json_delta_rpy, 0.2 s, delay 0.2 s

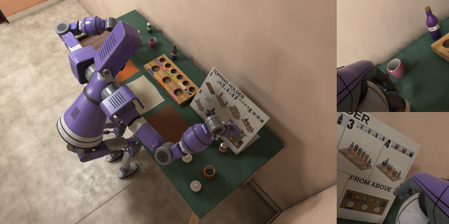R 436 -607 188, 0 0 -100, 92 -39 0, 96, tips 15 -12 123, 21 106 124, 4 106 125, -13 107 122. L 446 339 112, 0 0 -100, -100 -1 0, 32, tips 15 -22 124, 24 -69 125, 6 -69 125, -10 -41 57. Base. Camera -140 -892 1367, 31 42 -85, 80 -60 -1

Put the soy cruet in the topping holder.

{"left": {"position": {"x": 4.9, "y": -20.9, "z": 6.2}, "rotation": {"roll": 0.0, "pitch": -0.1, "yaw": -0.6}, "grip": 0.19, "ring": {"ring_x": 0.0, "ring_y": -1.2, "ring_z": -0.5}}}
